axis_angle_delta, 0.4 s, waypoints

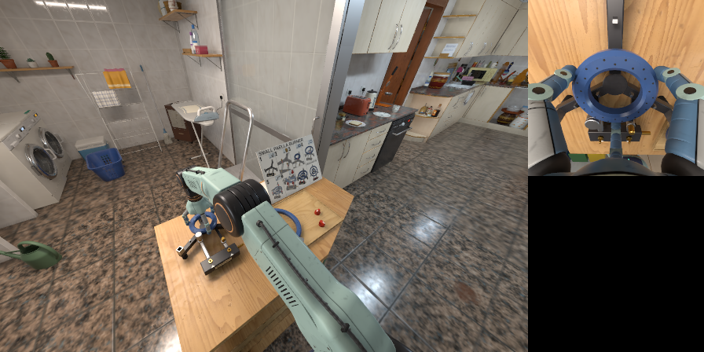R 635 214 75, -1 0 -100, -31 -95 0, 115, tips 0 -67 147, 56 33 147, -56 33 147. Base. Camera 50 175 713, 74 -33 -59, -41 -91 0

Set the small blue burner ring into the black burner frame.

position: 0.0 0.0 -0.8; rotation: -0.13 0.20 0.97 0.7; gripper: 10.1; thumb: 0.0 1.3 0.1; index: -1.8 -1.0 0.1; middle: 1.9 -1.0 0.1
base: -0.1 0.0 0.0
